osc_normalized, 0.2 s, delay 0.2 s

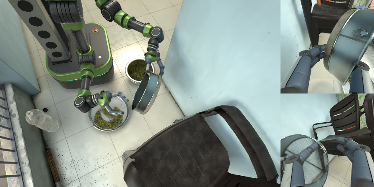R 246 -635 480, 77 -61 20, -57 -79 -23, 49, tips 0 -34 146, 12 33 146, -12 33 146. L 481 -485 456, 16 -86 -48, -98 -19 2, 18, tips 0 28 143, 12 -6 147, -12 -8 147. Camera 230 -930 1290, 13 39 -91, 97 -23 4

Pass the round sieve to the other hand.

[0.033, 0.015, 0.019, 0.003, -0.004, -0.006, 0.22, 0.000, 0.000, 0.000, 0.000, 0.000, 0.000, 0.000, 0.000, 0.000, 0.001, -0.004, 0.057, -0.003, 0.113, 0.036, 0.96, 0.000, 0.000, 0.000, 0.000, 0.000, 0.000, 0.000, 0.000, 0.000]
